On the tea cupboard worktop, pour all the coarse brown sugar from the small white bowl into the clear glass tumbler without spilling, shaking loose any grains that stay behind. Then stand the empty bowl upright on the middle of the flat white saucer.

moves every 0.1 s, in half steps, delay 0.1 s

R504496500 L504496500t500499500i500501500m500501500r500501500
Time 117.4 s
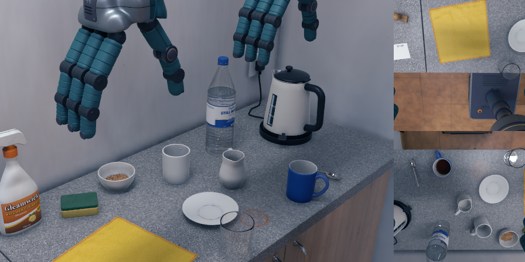C527 R552595566500600500430500429201t500381732i537616735m500616735r463616735e653479527 L469600481500600500570500571202t500620732i537383734m500383734r463383734e552481412

R504496500 L502502514500502502500t500494500i500506500m500506500r500506500
R506496503 L496514535502508504500t500488500i500512500m500512500r500512500
R511496507 L489528560505514505500t500489500i500512500m500512500r500512500
R514496512 L482542581507518507500t500491500i500511500m500511500r500511500
R518494514 L481552591507518507500t500493500i500511500m500511500r500511500
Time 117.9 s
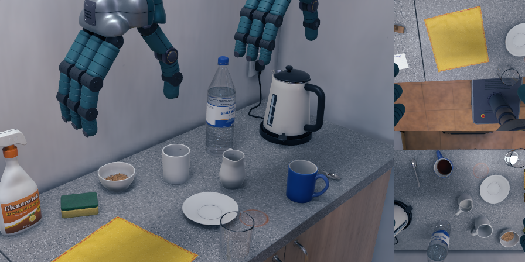C527 R553594567500600500430500429201t500381732i537616735m500616735r463616735e654479527 L466606492498600502577500564181t500607732i537398735m500398735r463398735e547484418

R520492518 L483556593507518509500t500494500i500511500m500511500r500511500
R525490521 L483558591509518509500t500494500i500511500m500511500r500511500
R527488521 L483560589511520511500t500493500i500511500m500511500r500511500
R529488523 L482564585511518511500t500492500i500511500m500511500r500511500
R531490524 L482566583511518509500t500491499i500511500m500511500r500511500
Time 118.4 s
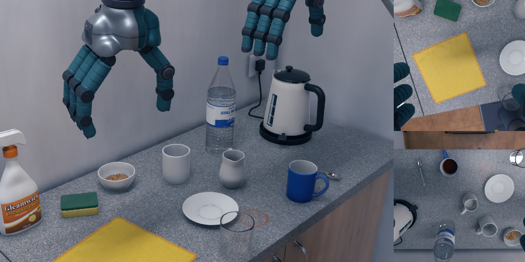C527 R558593572499600500430500429201t500381732i537616735m500616735r463616735e658478528 L460623516494599508587501550154t500597733i537415735m500415735r463415735e538493433

R532490528 L482566583513518508500t500491499i500512500m500512500r500512500
R532488528 L480568581513518508500t500490499i500505500m500505500r500505500
R532486528 L481570579513518508500t500490500i500505500m500505500r500505500
R532488528 L483572579513518508500t500489500
R532490528 L481572577513518508500t500501500i500501500m500501500r500501500
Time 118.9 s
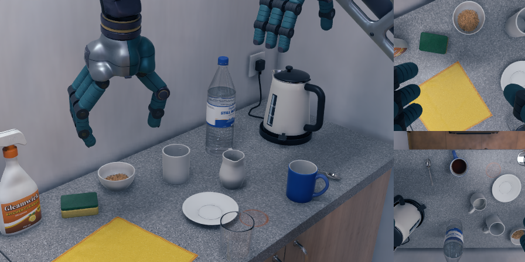C527 R566591580499600500430500429201t500381732i537616735m500616735r463616735e663478529 L455642538492598518594502534129t500583732i537426735m500426735r463426735e529507446

R529490527 L481574577515520508500t500494500i500505500m500505500r500505500
R529488525 L481574577515520508500t500498500i500501500m500501500r500501500e455574530
R527488523 L481576573515520508500t500495500i500501500m500501500r500501500e455580528
R525488521 L481576573515520508500t500487500i500504500m500504500r500504500e457586527
R523492519 L480578571515522508500t500496500i500499500m500499500r500499500
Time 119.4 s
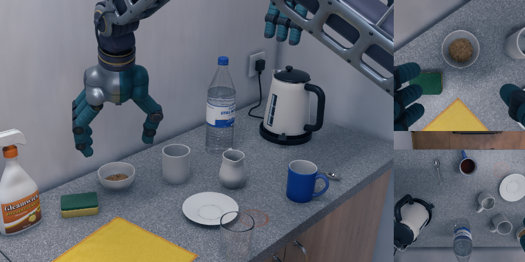C527 R573588587499600500430500429201t500381732i537616735m500616735r463616735e667477529 L449665560493595529599504514117t500574732i537429735m500429735r463429735e518527455

R520492516 L480574571517522508500
R518492514 L480572569519524506500i500497500m500497500r500497500
R513492510 L483560557517520506500
R509494505 L487544540515516504500
R506496501 L493520523513508505500
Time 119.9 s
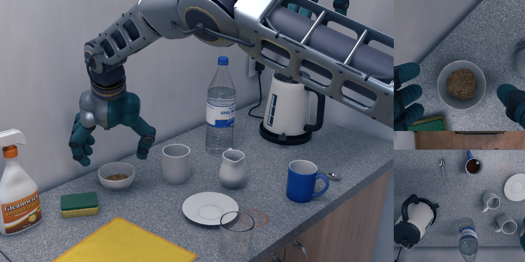C527 R576588591500600500430500429201t500381732i537616735m500616735r463616735e669477530 L445680575497592539600505496120t500575732i537427735m500427735r463427735e509551460

hold
L500496498504500503500
hold
hold
hold
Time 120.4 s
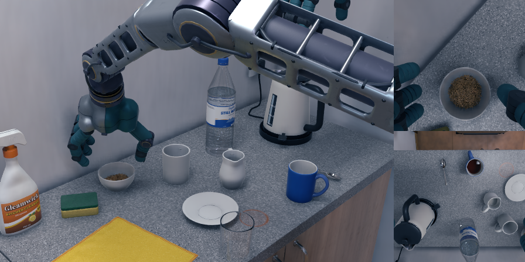C527 R577588591500600500430500429201t500381732i537616735m500616735r463616735e669477530 L445681576496591542600507495120t500575732i537427735m500427735r463427735e508552459

hold
R504496498 L504494498
R505492495 L504492498
L504492498
hold
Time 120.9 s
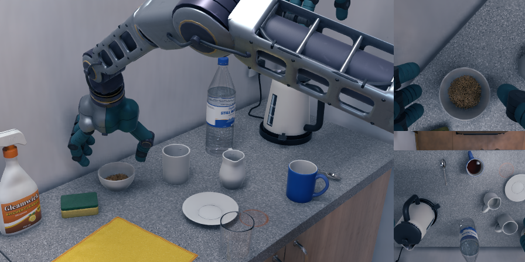C527 R577587590500600500430500429201t500381732i537616735m500616735r463616735e669477529 L445681576496591542600507495120t500575732i537427735m500427735r463427735e508551459

hold
hold
L505512495
L511532491
L511554491
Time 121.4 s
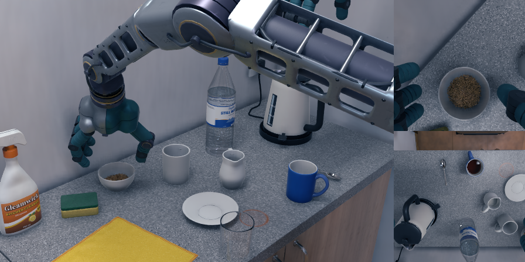C527 R577587591500600500430500429201t500381732i537616735m500616735r463616735e669477530 L446684575496591542600507495120t500575732i537427735m500427735r463427735e508553459

L507560493t500498500i500503500m500503500r500503500
L505550495t500495500i500502500m500502500r500502500
L504530498t500498500
L504510498t500494500i500503500m500503500r500503500
Lt500501500i500501500m500501500r500501500
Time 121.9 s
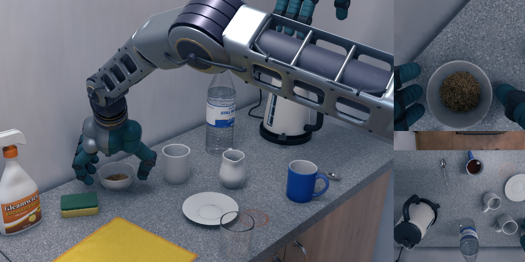C527 R577587591500600500430500429201t500381732i537616735m500616735r463616735e669477529 L447696575496591542600507495115t500572732i537429735m500429735r463429735e507559460

Lt500501500
hold
hold
L502500500
L502502500t500497500i500503500m500503500r500503500
Lt500492500i500508500m500508500r500508500
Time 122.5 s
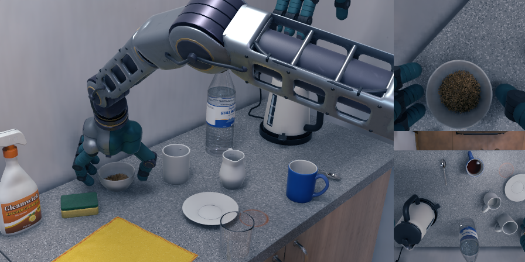C527 R577587591500600500430500429201t500381732i537616735m500616735r463616735e669477530 L447696575496591542600507495114t500572732i537430735m500430735r463430735e507559460

Lt500488500i500512500m500512500r500512500
Lt500488500i500512500m500512500r500512500
Lt500488500i500512500m500499500r500512500
Lt500501500i500512500r500512500
Lt500497499i500500499m500504499r500500499
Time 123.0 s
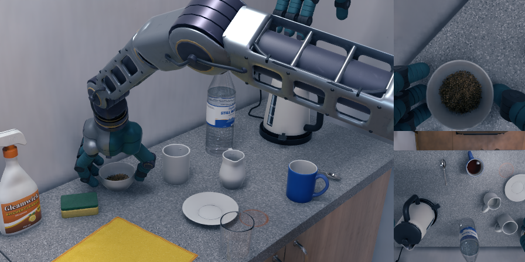C527 R577587590500600500430500429201t500381732i537616735m500616735r463616735e669477530 L447697575496591542600507495098t500562732i537446735m500436735r463445735e507559460

Lt500491498i500500499m500512499r500501499
Lt500481497i500502499m500512499r500504499
Lt500480497i500506499m500512499r500507499
Lt500479497i500507499m500516499r500510499
Li500506499m500518498r500511499
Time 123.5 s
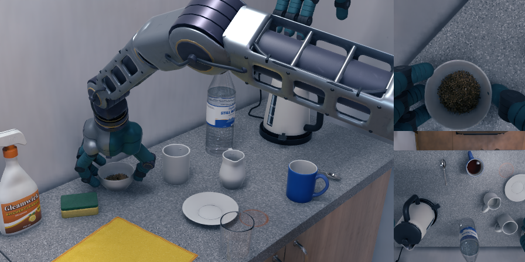C527 R577587591500600500430500429201t500381732i537616735m500616735r463616735e669477530 L447697575496591542600507495095t500559731i537451733m500436735r463446734e507559460

Lm500519498
Li500504500
L502494498
L502482498
L503468496
L511444489500508500500
L520426479500518500500
L528416464500524500500
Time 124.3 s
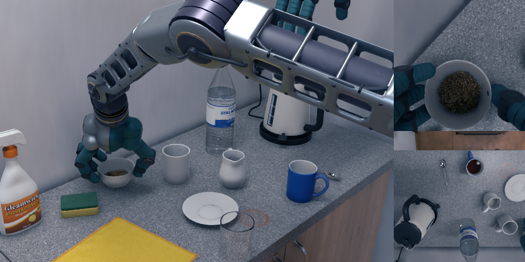C527 R577587591500600500430500429201t500381732i537616735m500616735r463616735e669477530 L448687573497590543599508489095t500559731i537452734m500436735r463446734e507552456

L540418451498526498500
L551428441492528501500e501448456
L561438436486528504500e510444469
L566448433483526506500
L568456429481524506500
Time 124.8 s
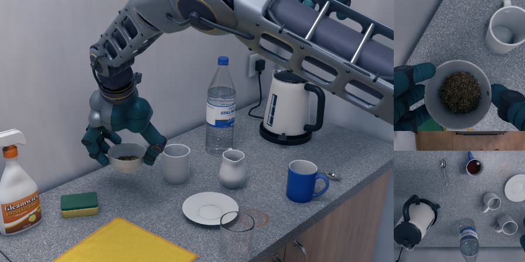C527 R577587590500600500430500429201t500381732i537616735m500616735r463616735e669477530 L460672560502592538594511469095t500559731i537452734m500436735r463446734e510532443

L570464427479524509500
L571472425479522509500
L573478425479522511500
L573482423479520511500
L573486425479520513500
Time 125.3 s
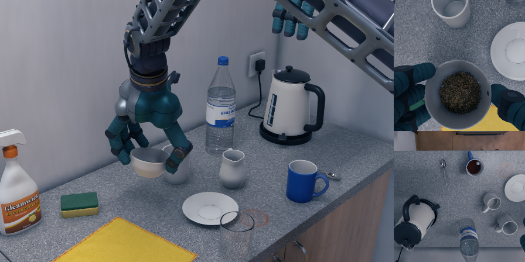C527 R577587590500600500430500429201t500381732i537616735m500616735r463616735e669477530 L477665540497597524585515449095t500559731i537452734m500436735r463446734e522511438

L573490423479520513500e547450504
L575494422480520515500e547452506
L575498420480520515500e552454510
L575500420480520517500e557456517
L575504420480518519500
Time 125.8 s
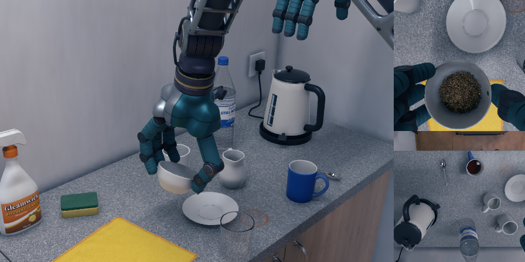C527 R577587590500600500430500429201t500381732i537616735m500616735r463616735e668477530 L495664520486598512572519433095t500559731i537452734m500436735r463446734e538495438

L575506422480520521500
L573508425480520521500
L566508433481516523500e556480546
L554508451479512527500e550494562
L537506475478506531500e547510587
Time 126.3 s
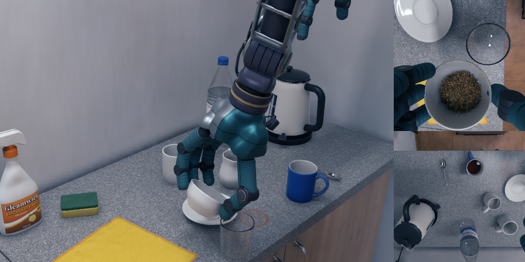C527 R577587590500600500430500429201t500381732i537616735m500616735r463616735e668477530 L514666500465594503554522419095t500559731i537452734m500436735r463446734e556486446

L526502497478502535500
L521500508480500535500
L521502509480500535500
L521502508480500535500
L523502507482500534500
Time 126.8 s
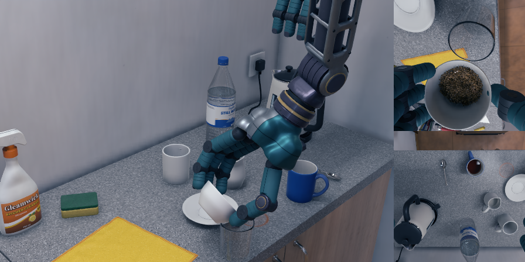C527 R577587591500600500430500429201t500381732i537616735m500616735r463616735e669477530 L518667501439579489547524415095t500559731i537452734m500436735r463446734e570493473

L521502506486500532500
L515502504489500526500
L508502501492500515500
hold
R497496494 L500496496500502500500
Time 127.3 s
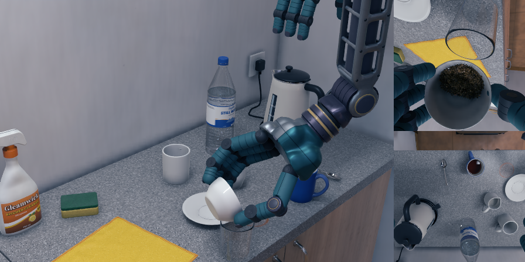C527 R577587591500600500430500429201t500381732i537616735m500616735r463616735e669477530 L521667502426565482543525413095t500559731i537452734m500436735r463446734e581503489

hold
hold
hold
hold
L500498498
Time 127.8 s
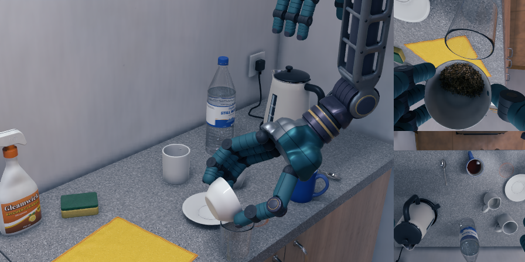C527 R577587591500600500430500429201t500381732i537616735m500616735r463616735e668477530 L521667502426565483542525413095t500559731i537452734m500436735r463446734e581502489

L500500496
hold
hold
hold
L504498500495500509500
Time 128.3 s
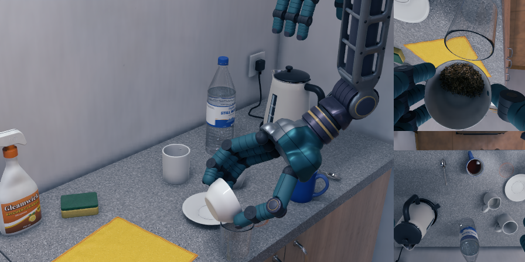C527 R577587591500600500430500429201t500381732i537616735m500616735r463616735e668477530 L521667502426565483542525413095t500559731i537452734m500436735r463446734e581502489

L506502501492500519500
L513506505489500526500
R502498500 L513506505487500528500
R502496498 L512504503487500526500
L512504501489500522500
